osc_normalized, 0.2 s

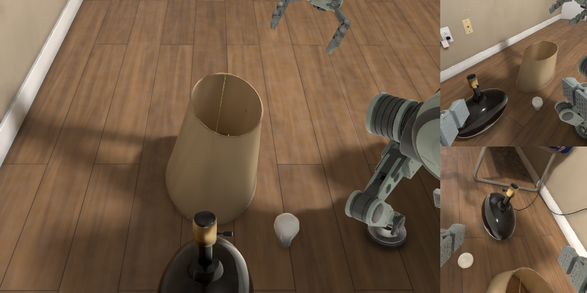R 264 -386 471, 85 21 -48, 35 -91 24, 116. L 480 53 493, -3 -95 -32, -99 -1 11, 116. Camera 1137 229 976, -58 -56 -60, -70 71 1

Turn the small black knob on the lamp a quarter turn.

[0.000, 0.000, 0.000, 0.000, 0.000, 0.000, -0.86, 0.000, 0.000, 0.000, 0.000, 0.000, 0.000, -1.00]
